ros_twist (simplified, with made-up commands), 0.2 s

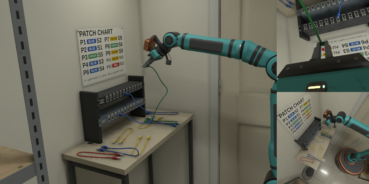R 785 67 374, 77 8 -63, -11 99 0, 13. Camera -175 1374 599, 60 -76 -23, -79 -61 -6

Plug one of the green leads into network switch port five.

twist: {linear: {x: -0.004, y: -0.017, z: 0.153}, angular: {x: 0.00, y: 0.00, z: 0.00}}
gripper: {position: 0.000}
